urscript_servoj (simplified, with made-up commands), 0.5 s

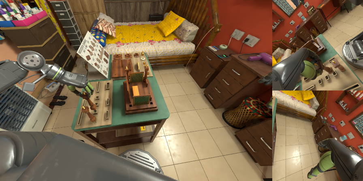R joints 102 73 -67 123 -102 101 -119, 408 -320 1119, 0 0 -100, 96 -26 0, 96, tips 15 -12 123, 21 106 124, 4 106 125, -13 107 122, -28 104 102. L joints 107 106 -100 123 117 -72 -50, 291 361 968, 0 -1 -100, -43 90 -1, 20, tips 15 -28 124, 24 -63 126, 7 -63 125, -10 -40 59, -21 -40 54. Torso joints 389. Base. Head 18 50. Camera 93 25 1354, 61 20 -77, 31 -95 0
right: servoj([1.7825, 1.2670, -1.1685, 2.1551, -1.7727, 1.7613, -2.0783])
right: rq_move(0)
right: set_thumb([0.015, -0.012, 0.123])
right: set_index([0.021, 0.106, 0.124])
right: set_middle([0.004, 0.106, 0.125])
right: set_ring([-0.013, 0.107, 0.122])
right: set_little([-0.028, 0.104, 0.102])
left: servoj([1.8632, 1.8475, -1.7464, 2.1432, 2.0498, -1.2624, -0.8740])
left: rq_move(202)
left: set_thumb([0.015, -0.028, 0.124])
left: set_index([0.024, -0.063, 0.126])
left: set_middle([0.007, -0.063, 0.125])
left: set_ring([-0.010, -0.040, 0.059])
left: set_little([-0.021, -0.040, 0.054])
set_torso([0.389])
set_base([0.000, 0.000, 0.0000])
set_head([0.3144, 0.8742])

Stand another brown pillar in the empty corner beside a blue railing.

right: servoj([1.7818, 1.2674, -1.1688, 2.1558, -1.7734, 1.7602, -2.0779])
left: servoj([1.8915, 1.6074, -1.6016, 2.3222, 2.0059, -1.1895, -0.4074])
left: rq_move(240)
left: set_thumb([0.017, -0.044, 0.120])
left: set_index([0.022, -0.053, 0.123])
left: set_middle([0.006, -0.055, 0.122])
left: set_ring([-0.010, -0.042, 0.056])
left: set_little([-0.021, -0.041, 0.051])
set_base([0.000, 0.000, -0.0001])
